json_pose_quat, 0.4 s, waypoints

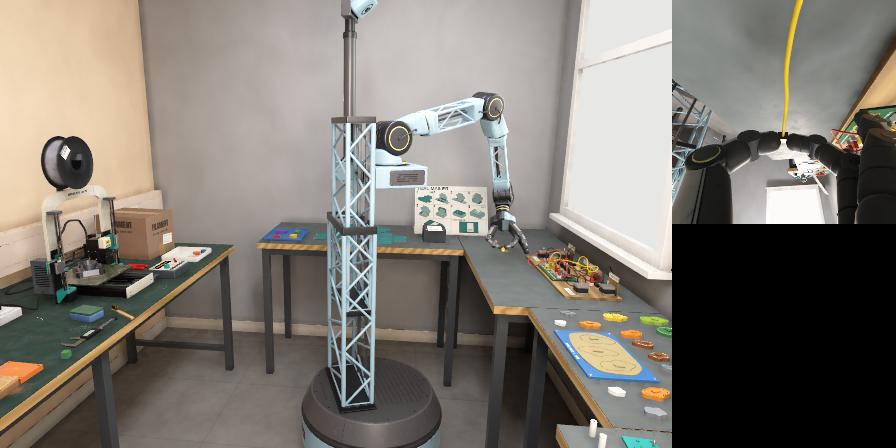R 643 84 76, -24 -55 -80, 87 -49 8, 6, tips 0 -16 159, 30 99 175, 0 13 160, -30 94 177. Base. Camera -506 -1774 635, 19 96 -21, 98 -19 0
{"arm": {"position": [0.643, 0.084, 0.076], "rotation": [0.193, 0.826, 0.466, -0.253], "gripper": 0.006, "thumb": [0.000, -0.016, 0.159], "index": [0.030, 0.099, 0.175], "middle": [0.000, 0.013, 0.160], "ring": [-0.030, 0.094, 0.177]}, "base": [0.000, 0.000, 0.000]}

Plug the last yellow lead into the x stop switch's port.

{"arm": {"position": [0.587, 0.006, 0.100], "rotation": [0.077, 0.895, 0.384, -0.213], "gripper": 0.000, "thumb": [0.000, 0.003, 0.145], "index": [0.030, 0.094, 0.176], "middle": [0.000, -0.015, 0.141]}}
